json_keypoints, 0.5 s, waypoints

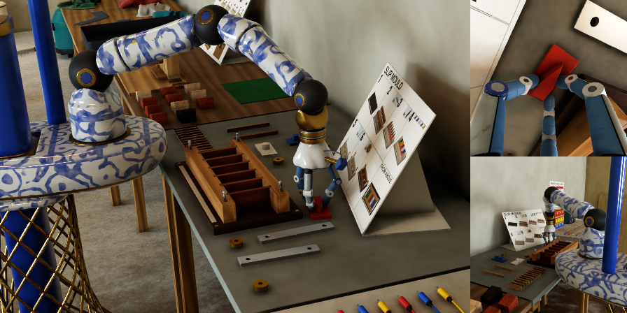R 545 -336 885, 0 0 -100, -100 1 0, 28, tips 0 -25 147, 17 10 147, -19 12 146. Base. Camera 174 -1885 1638, 12 92 -37, 99 -15 -7
{"arm": {"points": [544.7, -335.2, 1004.8, 569.3, -335.9, 884.9, 521.1, -335.4, 884.7], "thumb": [0.0, -24.7, 146.7], "index": [16.7, 9.8, 147.0], "middle": [-18.8, 11.6, 146.3]}, "base": [0.0, 0.0, 0.000]}

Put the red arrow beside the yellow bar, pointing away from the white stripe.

{"arm": {"points": [544.7, -335.1, 1004.8, 556.0, -335.7, 884.8, 534.4, -335.4, 884.7], "thumb": [0.0, -6.8, 140.1], "index": [1.6, 0.0, 137.3], "middle": [-2.8, -0.2, 139.2]}, "base": [-0.1, 0.0, 0.000]}
